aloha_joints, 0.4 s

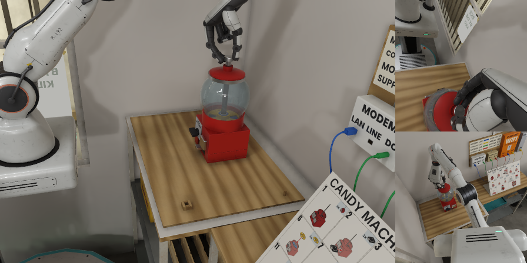R joints -6 37 51 -31 128 -169, 667 89 362, 21 -25 -95, -62 71 -33, 26, tips 21 42 177, 34 88 178, 9 90 179, -14 57 94, -31 56 84. Torso joints 589. Base. Camera 247 -882 701, 28 81 -51, 95 -30 5
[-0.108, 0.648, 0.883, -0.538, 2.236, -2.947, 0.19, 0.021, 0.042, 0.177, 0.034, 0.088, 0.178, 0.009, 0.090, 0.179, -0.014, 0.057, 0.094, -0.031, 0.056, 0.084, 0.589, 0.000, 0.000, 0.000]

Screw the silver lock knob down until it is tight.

[-0.102, 0.638, 0.899, -0.496, 2.189, -2.830, 0.08, 0.022, 0.049, 0.175, 0.033, 0.088, 0.177, 0.009, 0.088, 0.177, -0.014, 0.057, 0.088, -0.029, 0.057, 0.079, 0.589, 0.000, 0.000, 0.000]
